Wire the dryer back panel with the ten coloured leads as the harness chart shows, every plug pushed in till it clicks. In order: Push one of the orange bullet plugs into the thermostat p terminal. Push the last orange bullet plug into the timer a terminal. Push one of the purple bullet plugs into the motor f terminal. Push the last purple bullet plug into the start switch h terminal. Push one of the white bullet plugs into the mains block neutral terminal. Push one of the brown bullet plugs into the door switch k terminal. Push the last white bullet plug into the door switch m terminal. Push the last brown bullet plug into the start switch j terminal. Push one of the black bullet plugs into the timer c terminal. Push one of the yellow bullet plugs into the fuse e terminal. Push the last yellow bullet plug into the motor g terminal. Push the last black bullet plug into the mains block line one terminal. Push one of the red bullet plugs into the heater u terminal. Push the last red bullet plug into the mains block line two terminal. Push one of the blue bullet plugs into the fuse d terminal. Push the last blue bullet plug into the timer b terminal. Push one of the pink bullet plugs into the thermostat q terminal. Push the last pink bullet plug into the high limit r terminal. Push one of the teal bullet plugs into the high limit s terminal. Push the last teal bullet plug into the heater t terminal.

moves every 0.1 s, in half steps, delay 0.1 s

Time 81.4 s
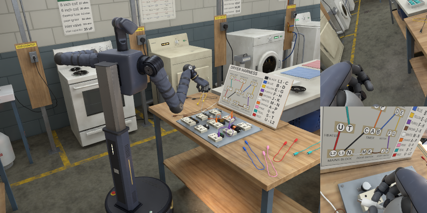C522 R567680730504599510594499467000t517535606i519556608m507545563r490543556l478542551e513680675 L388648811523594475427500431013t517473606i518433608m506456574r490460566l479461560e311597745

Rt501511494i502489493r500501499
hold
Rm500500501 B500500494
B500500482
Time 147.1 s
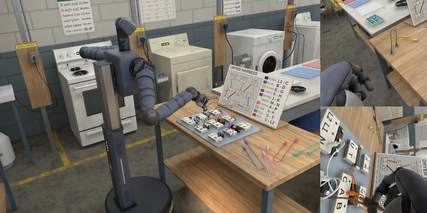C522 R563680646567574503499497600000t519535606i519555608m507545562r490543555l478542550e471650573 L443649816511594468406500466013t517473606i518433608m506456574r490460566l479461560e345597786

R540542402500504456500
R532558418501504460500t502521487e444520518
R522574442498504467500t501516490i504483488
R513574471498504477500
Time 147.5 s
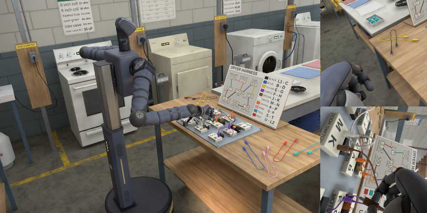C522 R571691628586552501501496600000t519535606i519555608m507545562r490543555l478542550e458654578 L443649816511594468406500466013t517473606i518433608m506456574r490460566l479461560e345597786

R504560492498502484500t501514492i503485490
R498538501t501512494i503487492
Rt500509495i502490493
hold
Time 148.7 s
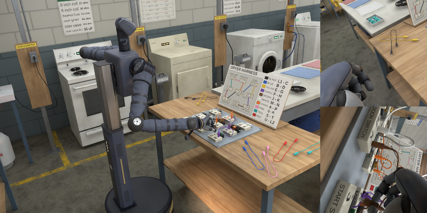C522 R572703628589545500501498600001t518534606i519555608m507545562r490543555l478542550e455664587 L443649816511594468406500466013t517473606i518433608m506456574r490460566l479461560e345597786

R500502500
hold
hold
R497502500496502501500
R497502500493502500500
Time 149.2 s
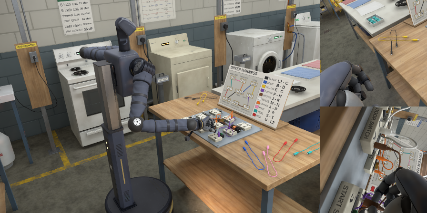C522 R572704628589545500501498600001t518534606i519555608m507545562r490543555l478542550e455664587 L443649816511594468406500466013t517473606i518433608m506456574r490460566l479461560e345597786

R497504500
R497506500
R500506500
R500506500
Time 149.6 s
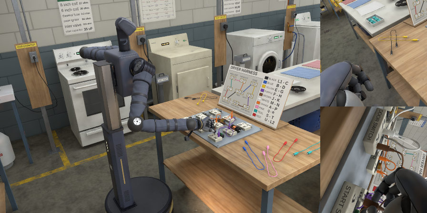C522 R571705627589545498502501600001t518534606i519555608m507545562r490543555l478542550e455664587 L443649816511594468406500466013t517473606i518433608m506456574r490460566l479461560e345597786

R500508500
R500508500
hold
Rt502514493i503486491
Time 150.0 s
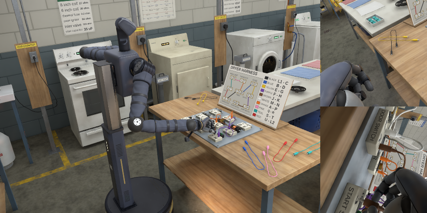C522 R571706628589545498502501600001t518534606i519555608m507545562r490543555l478542550e455665588 L443649816511594468406500466013t517473606i518433608m506456574r490460566l479461560e345597786

Rt502516491i504484489
Rt502518489i504482487
Rt503522486i505480484r500500501
R498504497t503524484i505478482
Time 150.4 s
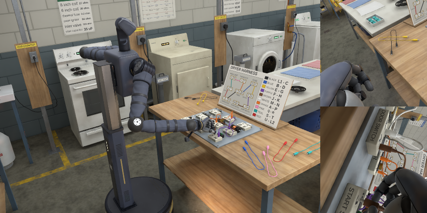C522 R571706628589545498502501600000t518535606i519555608m507545562r490543555l478542550e455665588 L443649816511594468406500466013t517473606i518433608m506456574r490460566l479461560e345597786

R496506498
R496508498t503523485
R495508496498500501500
R495508496
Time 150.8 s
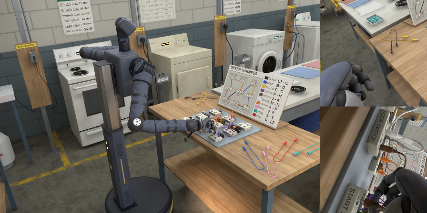C522 R571706628589545498502501600000t517535606i519556608m507545562r490543556l478542550e454665588 L443649816511594468406500466013t517473606i518433608m506456574r490460566l479461560e345597786

R495510496
R496512495
R496514495
R496518495
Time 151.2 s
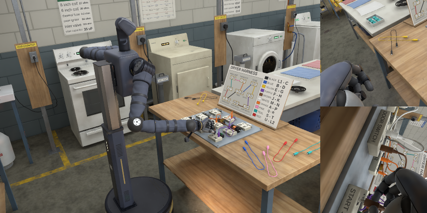C522 R571706628589545498502501600000t517535606i519556608m507545562r490543556l478542550e454665588 L443649816511594468406500466013t517473606i518433608m506456574r490460566l479461560e345597786

R496518495
R495520494
R497522492
R498524494
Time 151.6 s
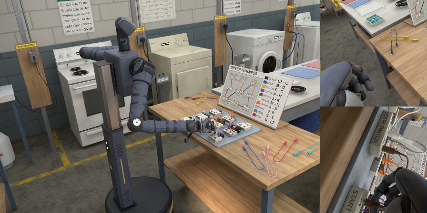C522 R571708628589545498501501600000t516536606i519556608m507545562r490543556l478542550e454666589 L443649816511594468406500466013t517473606i518433608m506456574r490460566l479461560e345597786

R498520494e498502504
Re500500503
hold
hold
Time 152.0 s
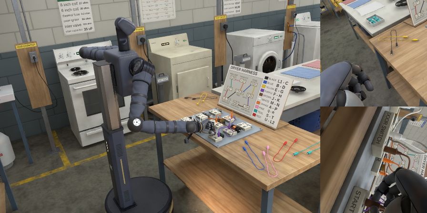C522 R571708628589545498502501600000t516536606i519556608m507545562r490543556l478542550e454666589 L443649816512594468406500466013t517473606i518433608m506456574r490460566l479461560e345597786

hold
R498512497t503512493i503487492
R499506498t501500500i500499500
R499502498t500498500i500501500
R499500498t500497500i500503500
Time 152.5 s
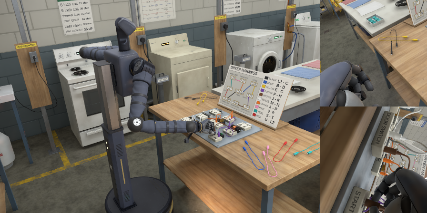C522 R570708628589546498502501600001t516535606i518557609m507545562r490543556l478542550e454665588 L443649816511594468406500466013t517473606i518433608m506456574r490460566l479461560e346597786

R502496499t500496500i500503499
Rt500493500i499509499m500499503r500499502l500499501
R500494500t501494501i499509499m500499506r500498506l501498505
R500494500t501497500i499506500r500499504l500499504
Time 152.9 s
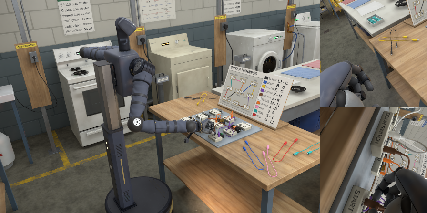C522 R571708627589546498502501600010t516529606i518564608m507544564r490543557l478541551e454665588 L443649816511594468406500466013t517473606i518433608m506456574r490460566l479461560e346597786

Rm500500506r500497504l501498504
Rm500500506r500498504l500499504
R500500500r500499505l501499504
Rm500500503
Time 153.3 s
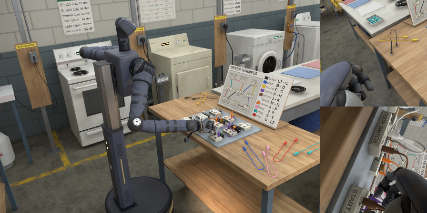C522 R571707627589546498502501600014t517527606i517567608m507544571r490540563l479539556e454664588 L443648816511594468406500466013t517473606i518433608m506456574r490460566l479461560e346597786

R498498501l500500502
R491482501l500500501
R483462500
R473438500e480456462
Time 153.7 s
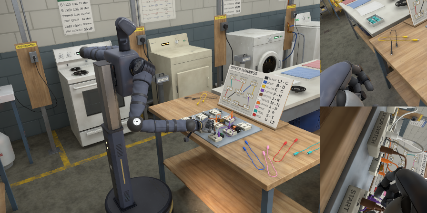C522 R569704628589546498502501600014t517527606i517567608m507544574r490540566l479539560e452662585 L443649816511594468406500466013t517473606i518433608m506456574r490460566l479461560e345597786

R471420501e477444455
R480408502e487444458
R490410503
R498428501e495484489
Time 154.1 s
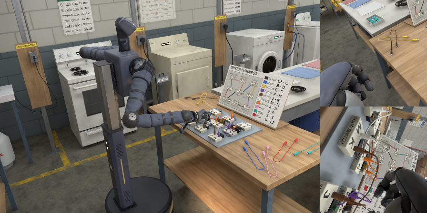C522 R564686628589546498502501600014t517527606i517567608m507544574r490540566l479539560e449650576 L443648816511594468406500466013t517473606i518433608m506456574r490460566l479461560e345597786

R501450502e493508507
R500474500e495512511
hold
R500500500
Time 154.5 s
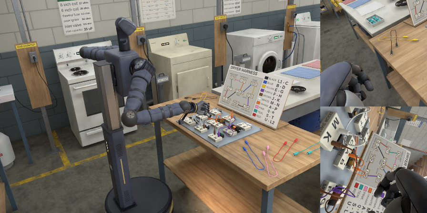C522 R564677628589546498502501600014t517527606i517567608m507544574r490540566l479539560e448651578 L443649816511594468406500466013t517473606i518433608m506456574r490460566l479461560e345597786

hold
hold
B500500506
B500500516
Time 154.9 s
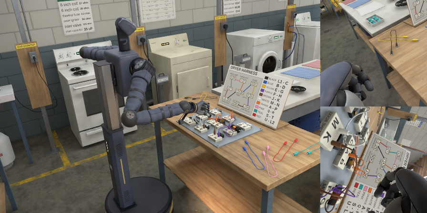C522 R564677629589546498501501600014t517527606i517567608m507544574r490540566l479539560e449651578 L442649816511594468406500466013t517473606i518433608m506456574r490460566l479461560e345597786

B500500528
R501500502 L497500500 B500500538
B501500548
B501500556
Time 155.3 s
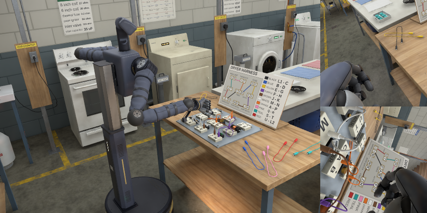C522 R570677644589546508490501599014t517527606i517567608m507544574r490540566l479539560e461651581 L428648817515594470410500456013t517473606i518433608m506456574r490460566l479461560e334597776

L498500501 B501500564
B500500570
R498500501 B500500574
B501500576
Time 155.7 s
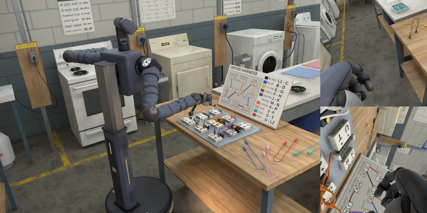C522 R575677675585546526470501595014t517527606i517567608m507544574r490540566l479539560e481651590 L400649814521594473421500438013t517473606i518433608m506456574r490460566l479461560e317597755

B501500578
R501500502 B501500578
B501500575
B501500571
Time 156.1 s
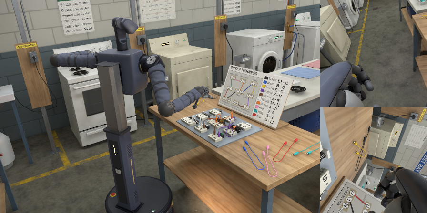C522 R573677711576546546448501586014t517527606i517567608m507544574r490540566l479539560e502651606 L370649805527594479438500421013t517473606i518433608m506456574r490460566l479461560e304597727

B500500566
B500500559
B501500551
R502500499 B501500542
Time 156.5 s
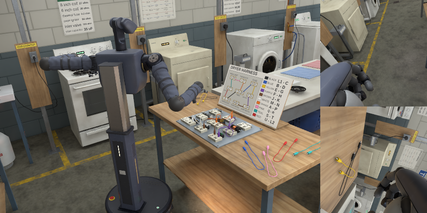C522 R566677734568546558435501576014t517527606i517567608m507544574r490540566l479539560e512651618 L350649794530594484452500412013t517473606i518433608m506456574r490460566l479461560e298597709

B500500531
R502500499 L503500500 B500500520
R500500497 L503500500 B500500509
R502500496
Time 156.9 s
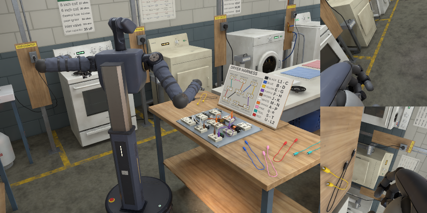C522 R561677746563546563428501570014t517527606i517567608m507544574r490540566l479539560e519651628 L341649787531594486460500408013t517473606i518433608m506456574r490460566l479461560e296597695

hold
hold
hold
hold
R501502512493504507500
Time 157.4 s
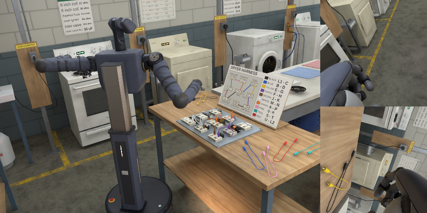C522 R562677746563546563429501570014t517527606i517567608m507544574r490540566l479539560e519651627 L342649787531594486460500408013t517473606i518433608m506456574r490460566l479461560e296597696

R503506528486510515500
R504510544480516524500
R507512554473522532500
R510512559471526535500e559536593
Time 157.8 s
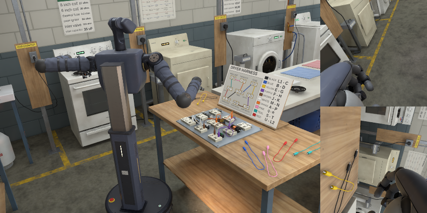C522 R562679752560561551435501576014t517527606i517567608m507544574r490540566l479539560e528656638 L342649787531594486460500409013t517473606i518433608m506456574r490460566l479461560e296597696

R512512558474526536500e560524597
R509512557476524539500e561510594
R509514557478524541500
R511514556480524541500
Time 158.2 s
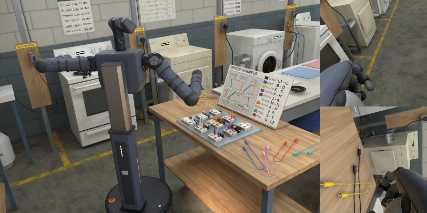C522 R564683764547584526450501587014t517527606i517567608m507544574r490540566l479539560e541659659 L342649787531594486460500409013t517473606i518433608m506456574r490460566l479461560e296597696

R511514556482524540500
R511514556483524542500
R514514557486524542500
R514516557489522543500
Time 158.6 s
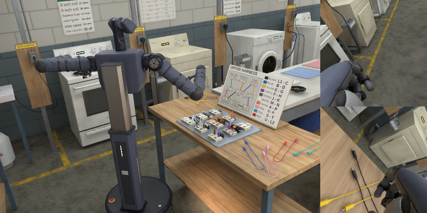C522 R566687776522597506467501594014t517527606i517567608m507544574r490540566l479539560e548658679 L342649787531594486460500409013t517473606i518433608m506456574r490460566l479461560e296597696

R513518555490522544500
R513518555492524543500
R513520555493524542500
R512524551496524542500
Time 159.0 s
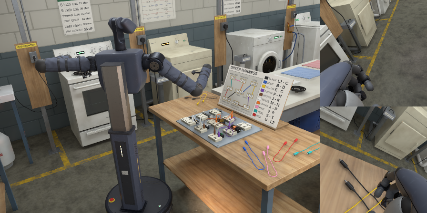C522 R567691788488599497484501599014t517527606i517567608m507544574r490540566l479539560e548658697 L342649787531594486460500409013t517473606i518433608m506456574r490460566l479461560e296597696

R510532547499524543500
R502548538499522540500
R494562526500518534500
R489562513502514523500
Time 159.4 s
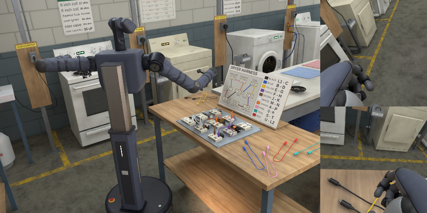C522 R567700797457590500501500600014t517527606i517567608m507544574r490540566l479539560e544658710 L342649787531594486460500409013t517473606i518433608m506456574r490460566l479461560e296597696

R490552503502508513500
R493530497501504504500
R497510500
hold
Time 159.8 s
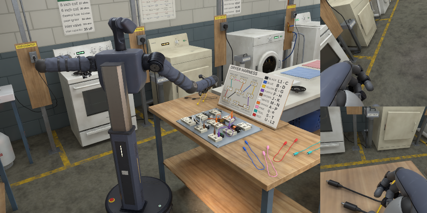C522 R565709798449586503506500600014t517527606i517567608m507544574r490540566l479539560e541660712 L342649787531594486460500409013t517473606i518433608m506456574r490460566l479461560e296597696

R500500500500500500500
R497502500
R478516501499502498500
R458532500500504497500
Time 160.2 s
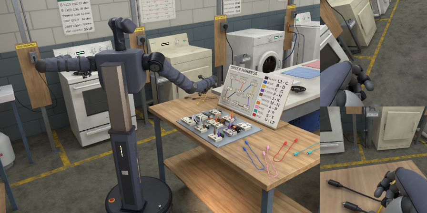C522 R563710799450586503507500600014t517527606i517567608m507544574r490540566l479539560e540662711 L342649787531594486460500409013t517473606i518433608m506456574r490460566l479461560e296597696

R454546501500502497500
R464548501
R481532501
hold
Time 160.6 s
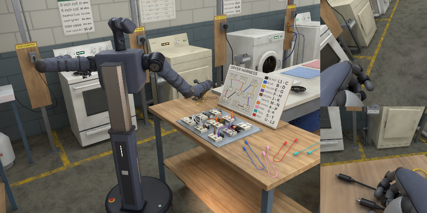C522 R555719799451587504508500600014t517527606i517567608m507544574r490540566l479539560e536667709 L342649787531594486460500409013t517473606i518433608m506456574r490460566l479461560e296597696

R500502500
Rt501504500i501496500
Rt501505500i501495500
Ri501495500
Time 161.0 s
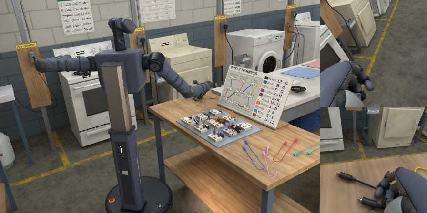C522 R555719799451587504508500600009t517530606i518564608m507544574r490540566l479539560e535667709 L342649787531594486460500409013t517473606i518433608m506456574r490460566l479461560e296597696

Ri500495500
Ri500495500
Rt499501500i500495500
Rt500503500i501495500
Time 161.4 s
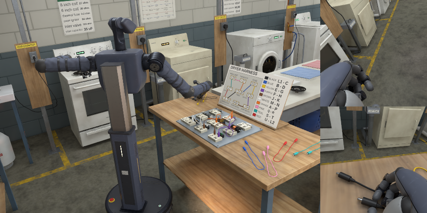C522 R555719799451587504508500600004t518532606i518559608m507544574r490540566l479539560e535667709 L342649787531594486460500409013t517473606i518433608m506456574r490460566l479461560e296597696

Rt500504500i501495500
Rt500501500i500498499
Rt501505498i501495497m500500499r500500498l500501499
Rt501508496i502491495m500500497r500500497l501500497
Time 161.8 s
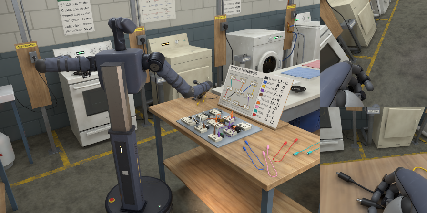C522 R555719799451587504508500600002t518533607i519557608m507544574r490540566l479539559e535667709 L342649787531594486460500409013t517473606i518433608m506456574r490460566l479461560e296597696

Rt501509495i502491495l501500497
Ri501491495m500500497r500500497l501501497
Rt501509496m500500497r500500497l501501497
Rt501507497i501492496m500500497
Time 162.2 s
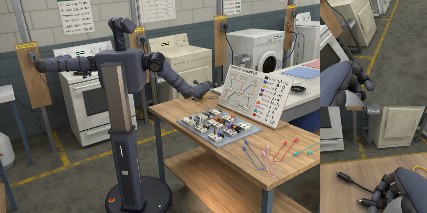C522 R555719799451587504508500600000t518534606i519556608m507544570r490540562l479540555e535667709 L342649787531594486460500409013t517473606i518433608m506456574r490460566l479461560e296597696

Rt500505499i501495498m500500497r500500497l500500498
Rt500504499m500500497l500500498
Rm500500497r500501497
R500488500499502498500t501508496i502492495r500501499l500501499
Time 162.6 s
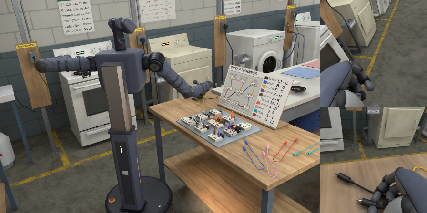C522 R555719799451587504508500600001t518534607i519556608m507544566r490540559l479540553e535667709 L342649787531594486460500409013t517473606i518433608m506456574r490460566l479461560e296597696

R502462499499506496500t501513493i502487492
R504442482499510488500t502515492i503486491m500501499r500501499l500501499
R505434452498518480500t502516491i501485490m500501498e507514414
R505432428496522474500t502518490i502483489r500501498e504512393
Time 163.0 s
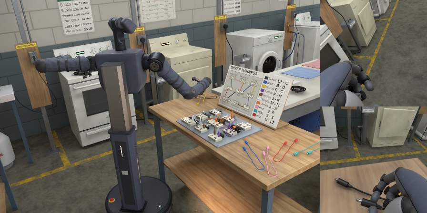C522 R557709794460591506516500599001t517535606i519556608m507545564r490542557l478541552e537668697 L342649787531594486460500409013t517473606i518433608m506456574r490460566l479461560e296597696

R507436411494526467500t503520488i504481487e504502386
R509442400491528467500t503522486i504479484r499501499e500494387
R508446395488530467500t504523485i505479483l500501499e495488397
R511446396485530466500e490486411
